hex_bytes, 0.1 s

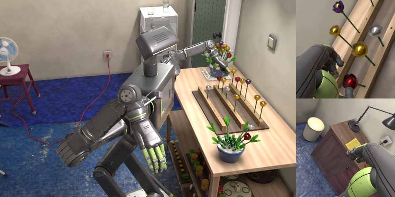R 3 714 769, -1 100 0, 57 0 -82, 96, tips 15 -12 123, 21 106 124, 4 106 125, -13 107 122, -28 104 102. L 470 990 1847, -1 100 -1, -90 -1 43, 29, tips 16 -16 107, 16 -77 108, 6 -43 74, -10 -40 66, -21 -39 59. Base. Camera 1149, -1 53 85, 100 2 0

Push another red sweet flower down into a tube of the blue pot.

8008008008008008000008008008008008008008008008008008008008008008007FE80680A800800800B33800800800800800800800800800800800800800800800800800800
